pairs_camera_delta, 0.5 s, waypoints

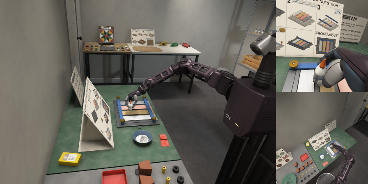R -53 93 1250, -21 98 0, -96 -21 21, 28, tips 12 18 104, 20 57 106, 5 59 105, -9 35 50, -18 34 45. Base. Camera 765, 7 -88 -46

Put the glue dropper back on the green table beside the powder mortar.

position x=+0 y=+0 z=-1 grip=-15 thumb thumb_x=+0 thumb_y=+7 thumb_z=-1 index index_x=-1 index_y=-3 index_z=-1 middle middle_x=+1 middle_y=-4 middle_z=-1 ring ring_x=+0 ring_y=+0 ring_z=+0 little little_x=+0 little_y=+0 little_z=+0 | base forward=+33 left=+138 turn_left=+0.0
